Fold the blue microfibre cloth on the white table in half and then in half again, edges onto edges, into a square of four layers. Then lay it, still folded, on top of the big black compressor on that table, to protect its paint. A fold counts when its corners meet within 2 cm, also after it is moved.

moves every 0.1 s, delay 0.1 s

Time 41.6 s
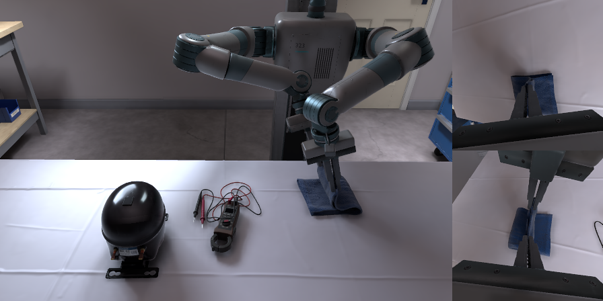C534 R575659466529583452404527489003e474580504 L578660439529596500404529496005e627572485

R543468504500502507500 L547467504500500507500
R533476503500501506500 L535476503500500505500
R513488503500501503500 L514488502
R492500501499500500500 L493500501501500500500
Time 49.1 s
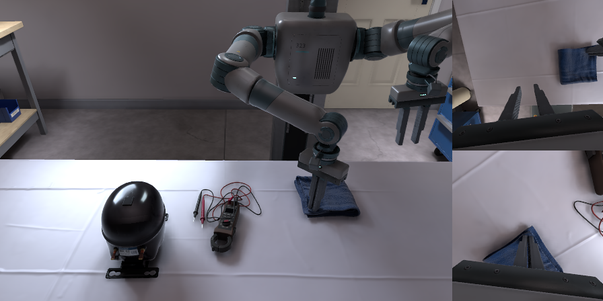C534 R562678437496600495426500568004e500592493 L628635458510599500401510496034e692552504

R503479504487500512540
R504483505486500513540
R503488505487500512540
R503491504488500510540
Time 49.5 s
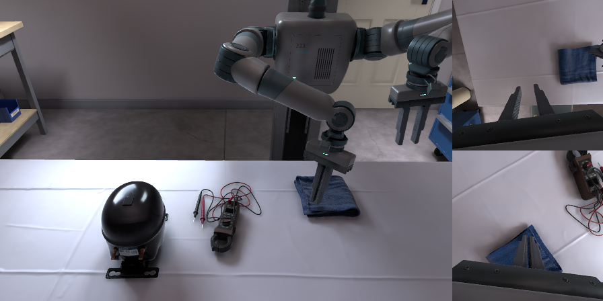C534 R563672438484597483427500568019e503585493 L628635458510599500401510496034e692552504

R502494503492500507540
R501496502495500504540
R500498501498500502540
R499499502500500501527
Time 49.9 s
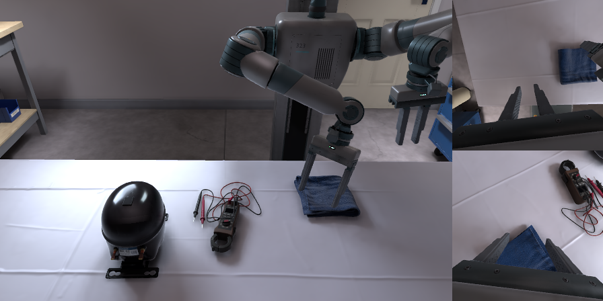C534 R564670439475593473427500568099e508581493 L628635458510599500401510496034e692552504

R499499501500500500500
hold
R499500501
R496506500
R493513498e499507499
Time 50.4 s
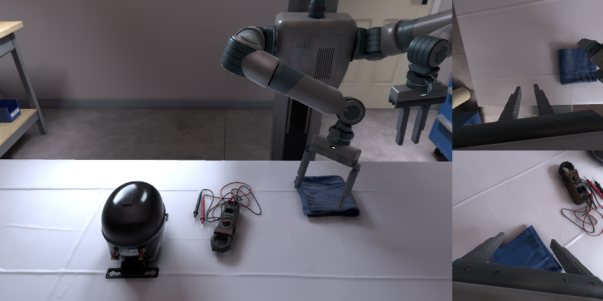C534 R564670439474593472427500568126e508581493 L628635458510599500401510496034e692552504

R492522498
R493527498
R495527500
R497523500500500500479
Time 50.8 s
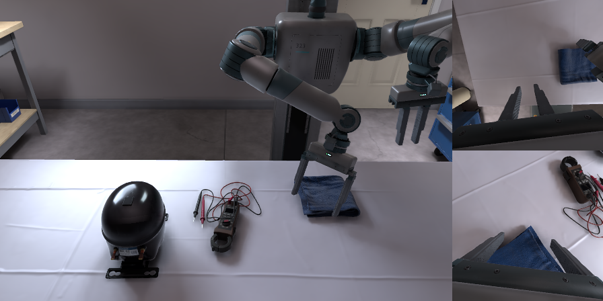C534 R562677438474593472427500568126e508583492 L628635458510599500401510496034e692553504

R499515501499500501500
R500507501498500501476
R500502501498500502500
R499501501498500502490
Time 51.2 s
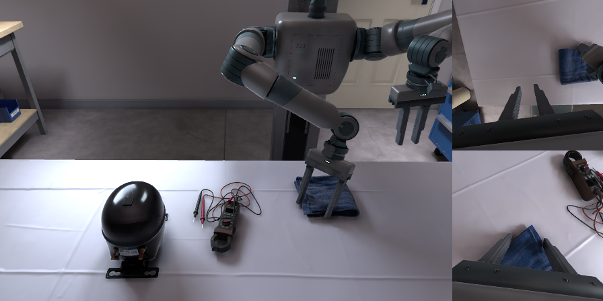C534 R561682438474592471427500568084e508587492 L628635458510599500401510496034e692552504

R499501501498500502490
R499501501498500502490
R498501501498500502490
R498501501498500502490
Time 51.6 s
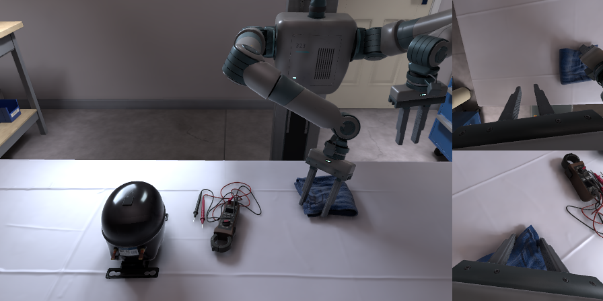C534 R562682438471591469427500568064e509587491 L628635458510599500401510496034e692553504

R498501501498500502490
R499501501498500502490
R499501501498500502490
R499501501498500502490
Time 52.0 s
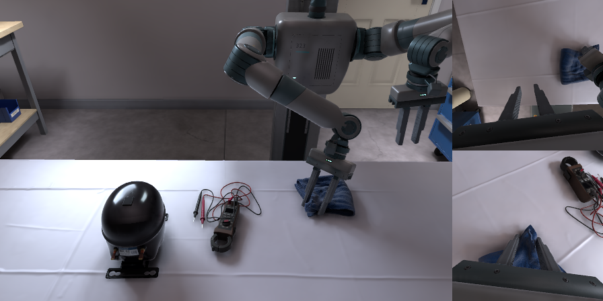C534 R561682438470589467427500568044e510586491 L628635458510599500401510496034e692553504

R499501501498500502490
R499501500499500501490
R499501500500500500490
R498501500500500500490
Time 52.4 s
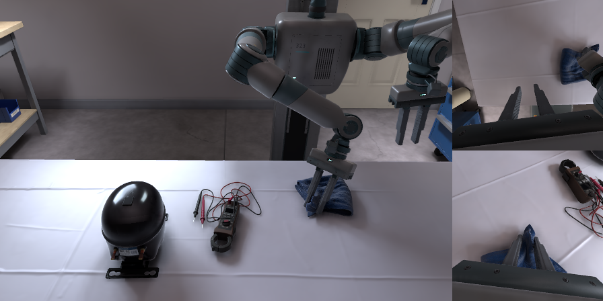C534 R562682438468588465427500568025e512586491 L628635458510599500401510496034e692553504

R498501501500500500490
R498501501500500500490
R498501501500500500491
R498501501500500500492
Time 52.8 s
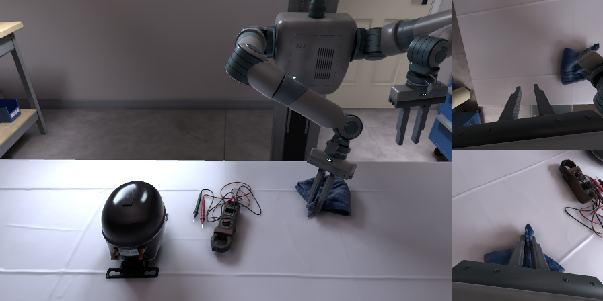C534 R562682438468588465427500568014e512586491 L628635458510599500401510496034e692553504

R498501501500500500493
R498501501500500500493
R498501501500500500493
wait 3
R500490502
R501478504
R503459506
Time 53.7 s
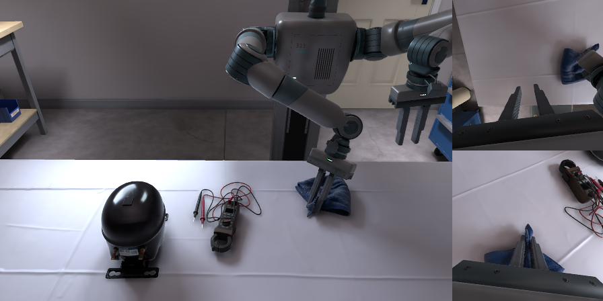C534 R562681438468588465427500568013e512586491 L628635458510599500401510496034e692553504

R504445508
R503436508500499500500e495461509
R499432507500498500500e493459511
R495430505500497500500e488458514
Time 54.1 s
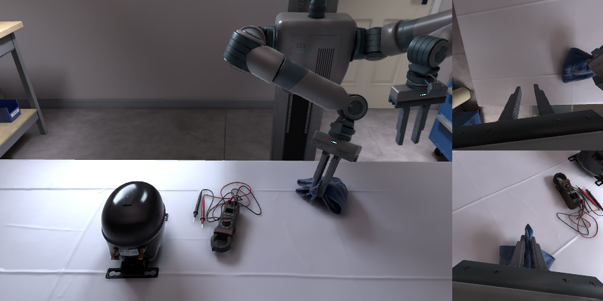C534 R563665440468588465426500568013e510577493 L628635458510599500401510496034e692552504

R489430503500495500500e483460516
R483431500500494500500
R478434498500493500500
R476443496500493500500
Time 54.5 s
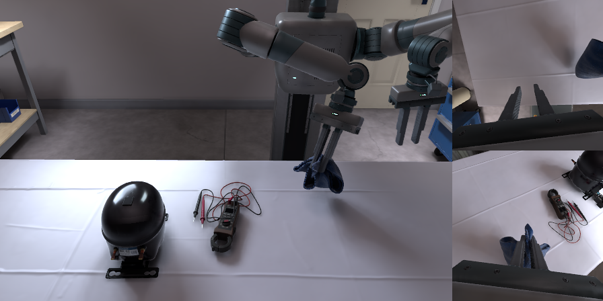C534 R559643440470588464423500564013e506564498 L628635458510599500401510496034e692553504

R477455496500493500500
R483470497
R490484499500497500500
R496493500500498500500
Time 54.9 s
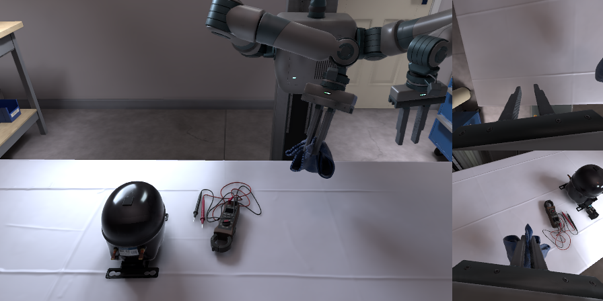C534 R553630439472588462419500559012e498556503 L628635458510599500401510496034e692553504

hold
R500499501
hold
hold
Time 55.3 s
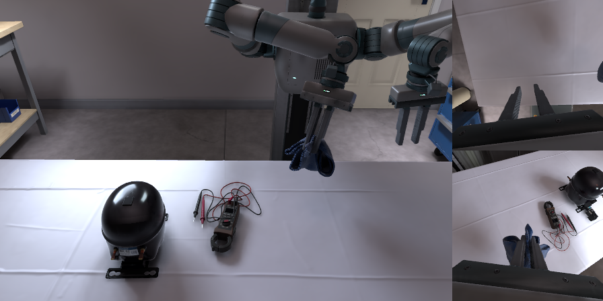C534 R553629439472588462419500558012e497556504 L628635458510599500401510496034e692553504

hold
hold
R501499501
hold
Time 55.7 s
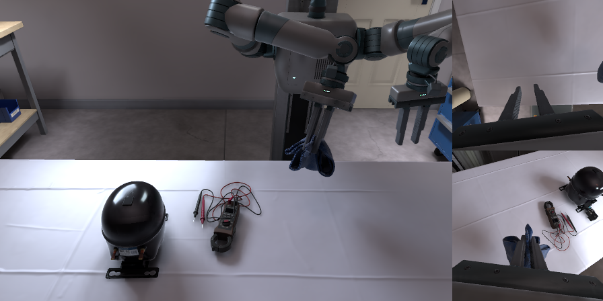C534 R553629439472588462419500558012e497556504 L628635458510599500401510496034e692552504

hold
hold
hold
hold
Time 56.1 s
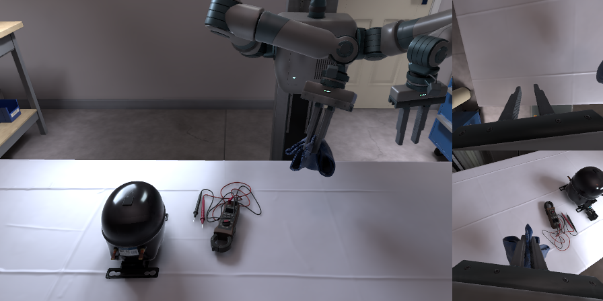C534 R553629439472588462419500558012e497556504 L628635458510599500401510496034e692552504

hold
hold
hold
hold
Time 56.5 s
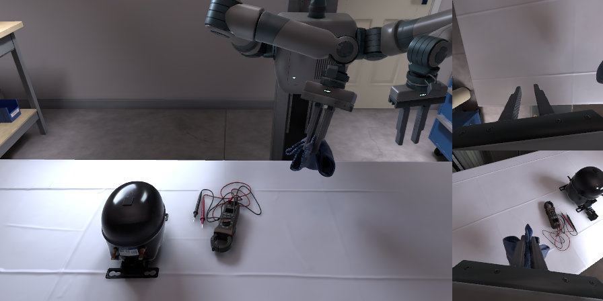C534 R553629439472588462419500558012e497556504 L628635458510599500401510496034e692552504

hold
hold
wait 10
R497498501500498500500
R488490501500497500500
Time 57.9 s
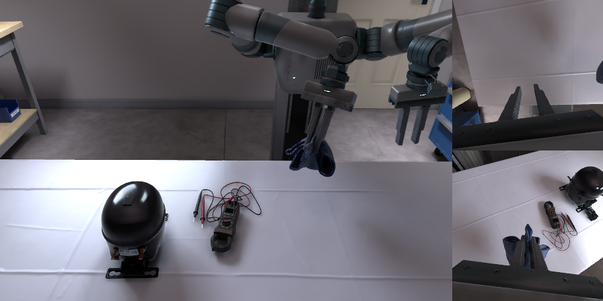C534 R553629439472588462419500558012e497556504 L628635458510599500401510496034e692552504

R476481500500495501500
R460472499501493502500
R447469499501491502500
R437469498501490503500e449492527
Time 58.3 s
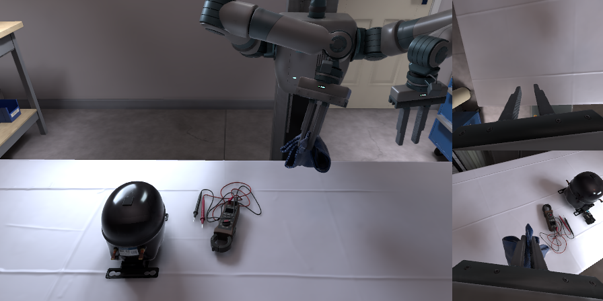C534 R547625439473588461417499555012e492554506 L628635458510599500401510496034e692552504

R431471499500489503500e445495530 L499499501
R428474499499489503500e445498532
R427477500499489503500
R426480499499490503500
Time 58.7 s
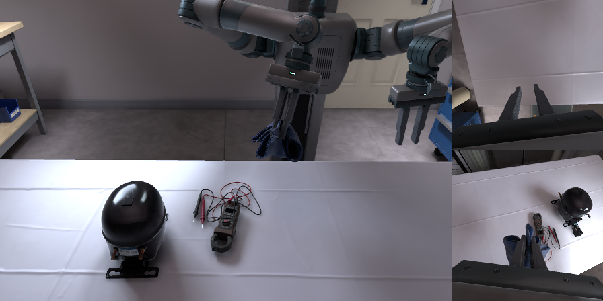C534 R527616438475587459411496546012e475552516 L628635458510599500401510496034e692552504

R426482499499490503500
R426485498499490502500
R425486498498490502500e454515536
R425488497498490502500e457516536
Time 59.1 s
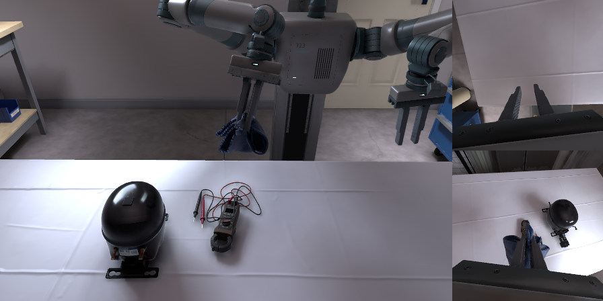C534 R504610437477586455407494537012e458555527 L628635458510599500401510496034e692552504

R425489496497490503500e462516534
R425491495497491503500e466518531
R426492493497491503500
R426493491497491502500
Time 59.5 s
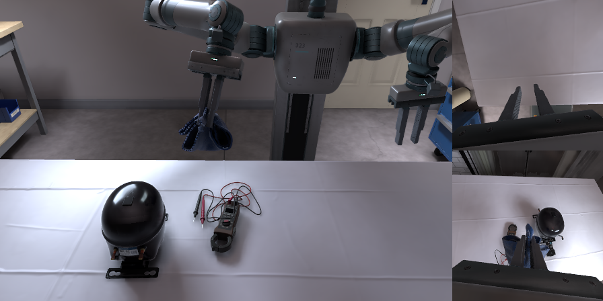C534 R480607436480585451404493527011e445559538 L628635458510599500401510496034e692552504

R426495488497491502500
R427498484498491503500
R430500479498492503500
R439502473498493503500e499511495
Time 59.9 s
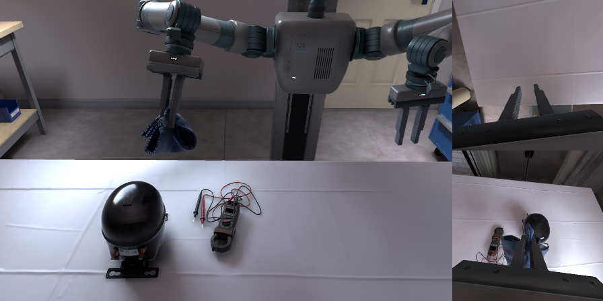C534 R457606432483583447402492519011e437566546 L628635458510599500401510496034e692552504

R451505469498495502500
R469508466
R484512465
R493516465
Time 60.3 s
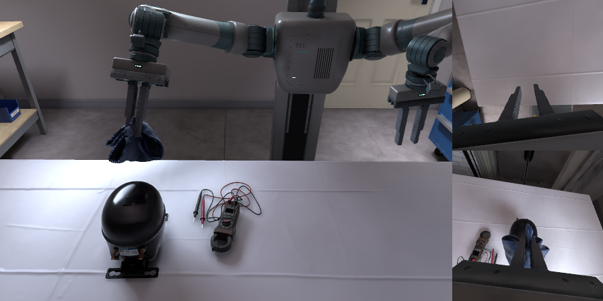C534 R439607423485583446401491513011e438569543 L628635458510599500401510496034e692552504

R498519466
R499521468499499501500
R499524470
R499526472
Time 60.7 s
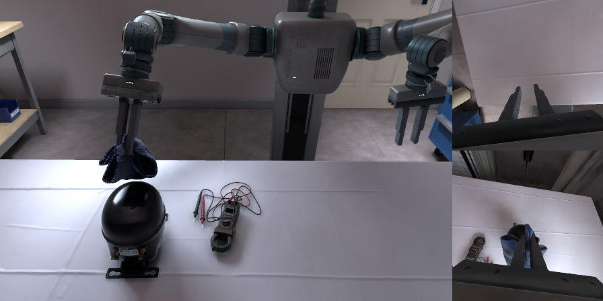C534 R437613412485582445401490513011e443572534 L628635458510599500401510496034e692552504

R499527473
R498528474
R499529475
R499531477
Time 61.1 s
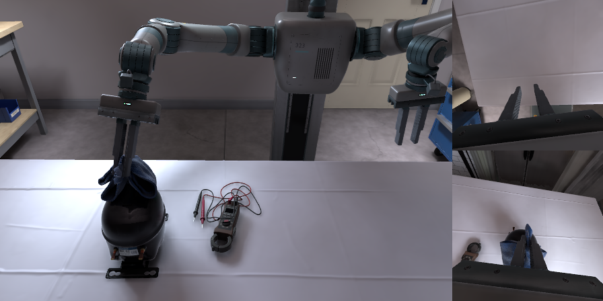C534 R436622403485582445401490513011e449576525 L628635458510599500401510496034e692552504

R499531479
R500530482
R499527485
R500519491
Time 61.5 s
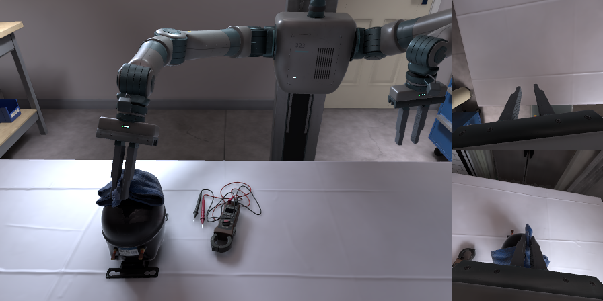C534 R435632396485582445401490513011e454582518 L628635458510599500401510496034e692552504

R500510496
hold
hold
hold
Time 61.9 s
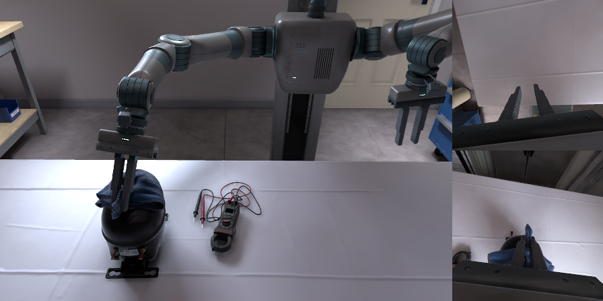C534 R435637393484582445401490513011e457585515 L628635458510599500401510496034e692552504

hold
hold
hold
R503498501
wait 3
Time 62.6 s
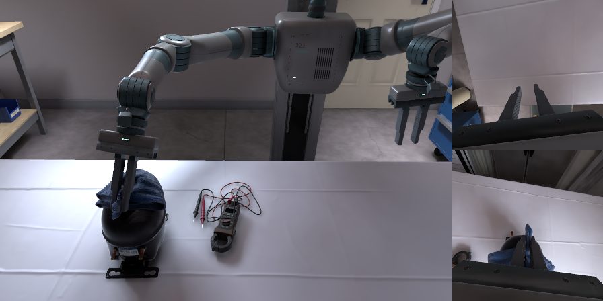C534 R435637393484582445401490513011e457585515 L628635458510599500401510496034e692552504

hold
R501498502500500500514
R501498502500500500539
R501497502
